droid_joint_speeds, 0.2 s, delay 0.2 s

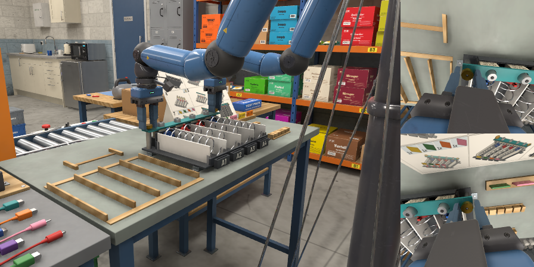R joints 4 15 86 0 -101 -1, 524 -247 951, 0 -1 -100, -6 -100 1, 34. L joints -12 24 72 0 -96 1, 570 112 950, 0 0 -100, -20 -98 0, 34. Torso joints 830. Base. Camera -141 920 1219, 51 -82 -27, -85 -53 1

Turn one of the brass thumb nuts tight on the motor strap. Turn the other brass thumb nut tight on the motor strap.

[0.00, 0.00, 0.00, 0.01, 0.01, -2.08, 0.64, 0.00, -0.01, 0.01, 0.00, 0.01, 2.08, 0.64, 0.000, 0.000, 0.000, 0.00]
